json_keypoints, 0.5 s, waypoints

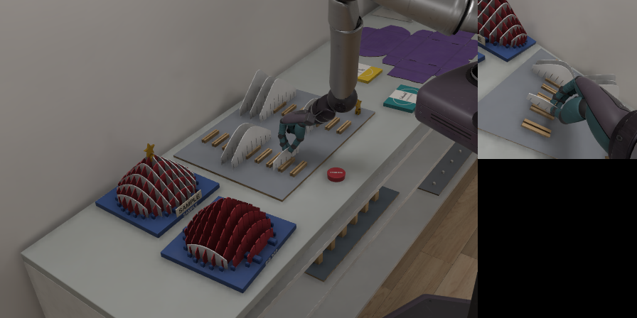R 491 272 69, 11 17 -98, 92 35 16, 0, tips 15 38 124, 23 53 125, 7 51 125, -10 40 62, -21 40 55. Base. Camera -657 1034 997, 73 -38 -57, -51 -86 -7
{"arm": {"points": [477.7, 251.6, 187.0, 481.8, 268.4, 67.8, 500.2, 275.4, 71.1], "thumb": [15.1, 37.6, 124.0], "index": [23.5, 52.7, 124.9], "middle": [6.5, 50.8, 125.2], "ring": [-9.6, 40.4, 61.5], "little": [-21.1, 40.2, 55.3]}, "base": [0.0, 0.0, 0.000]}

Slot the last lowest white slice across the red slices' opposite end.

{"arm": {"points": [478.0, 251.7, 194.6, 482.1, 268.5, 75.4, 500.5, 275.6, 78.7], "thumb": [15.1, 41.5, 123.1], "index": [22.7, 51.1, 125.0], "middle": [6.3, 48.6, 124.0], "ring": [-10.4, 41.0, 60.3], "little": [-20.9, 40.2, 55.2]}, "base": [-0.1, 0.1, 0.000]}
